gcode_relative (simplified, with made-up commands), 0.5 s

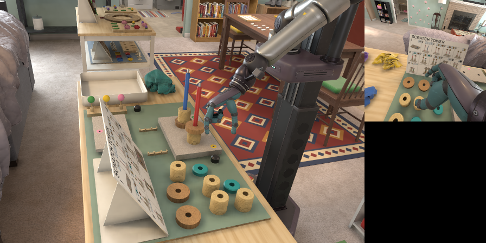R 485 347 272, 9 45 -89, 98 -19 0, 46, tips 15 5 124, 15 89 125, 6 44 74, -10 40 66, -21 39 59. Base. Camera 881 1063 773, -30 -81 -51, -95 31 8

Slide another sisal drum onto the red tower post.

G91 G1 X-0.2 Y-0.6 Z-111.0 A0.0 B0.0 C0.0 S46.6
